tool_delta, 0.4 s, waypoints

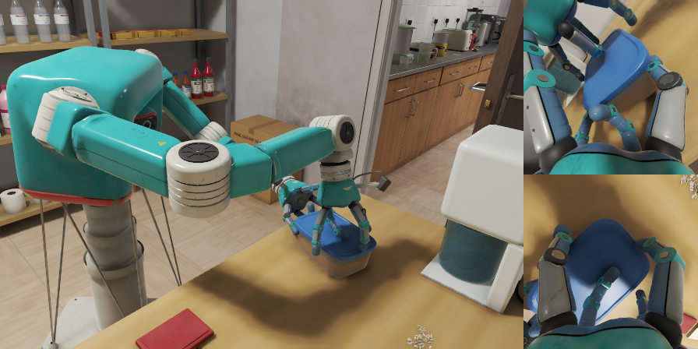R 183 444 649, 18 95 -24, -82 1 -57, 126, tips 0 -73 123, 51 0 123, 0 71 123, 6 0 111. L 150 465 739, 52 23 -82, -84 2 -54, 88, tips 0 66 124, 99 0 106, 0 -36 125, 17 0 79. Camera 504, 2 43 90, 100 -4 0

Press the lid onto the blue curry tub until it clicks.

R497500510t500500500i500500500m500501500r495500506 L500500500500500500485t500491502i500500500m500510498r500500500
